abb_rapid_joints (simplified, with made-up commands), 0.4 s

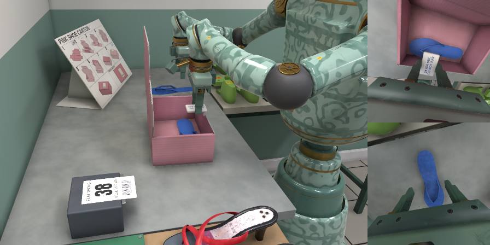R joints 26 52 -7 102 110 -140 -115, 431 -436 91, 0 1 -100, -6 100 1, 78. L joints 80 18 -76 95 114 -115 110, 468 22 146, -1 -10 -100, -4 -99 10, 36. Torso joints 321. Base. Camera 681 825 534, -19 -86 -47, -98 20 3
T_ROB_R: MoveAbsJ [25.5,51.6,-7.3,101.7,109.9,-140.0,-114.6], v10, fine, tool0;
T_ROB_R: g_MoveTo 77.9;
T_ROB_L: MoveAbsJ [80.3,17.6,-76.3,94.5,114.0,-115.1,109.6], v10, fine, tool0;
T_ROB_L: g_MoveTo 36.2;
Set_torso [321.1];
Set_base [0.0,0.0,0.0];

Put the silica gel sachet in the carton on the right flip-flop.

T_ROB_R: MoveAbsJ [24.8,50.0,-6.8,101.0,107.6,-139.5,-115.9], v30, fine, tool0;
T_ROB_L: MoveAbsJ [79.5,-1.1,-77.6,75.3,107.3,-111.8,107.3], v300, fine, tool0;
T_ROB_L: g_MoveTo 34.4;
Set_base [0.1,0.0,0.0];
